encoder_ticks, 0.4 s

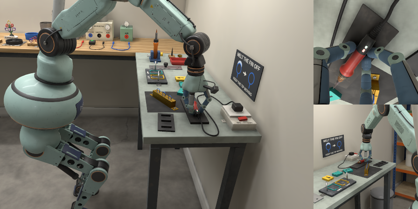R joints 31 36 78 10 52 142, 509 -299 25, 8 -1 -100, -100 -4 -8, 17, tips 0 -28 146, 6 8 146, -9 7 142. Torso joints 154. Base. Camera 243 -1090 462, 13 88 -46, 99 -12 6
2397,2455,2935,2156,2642,3669,17,0,-28,146,6,8,146,-9,7,142,154,0,0,2048

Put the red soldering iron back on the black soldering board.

2397,2456,2935,2156,2642,3669,49,0,-32,147,33,18,146,-25,14,146,154,0,0,2048
